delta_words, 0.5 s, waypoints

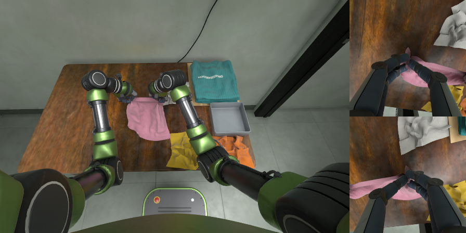R -78 675 491, -2 97 25, 99 5 -11, 0, tips 0 -8 146, 12 4 147, -12 5 147. L -234 675 490, 1 97 26, 98 -6 19, 0, tips 0 8 146, 12 -6 148, -12 -5 147. Base. Head 0 60. Camera 859, 0 87 50, 100 0 0

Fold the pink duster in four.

R right 38 up 64 away 12 tipaway 5 cw 3t500513494i500491496m500490496 L right 37 up 65 away 13 tipaway 5 ccw 4 tipright 1t500488495i500511495m500509496 B500500500 E501500
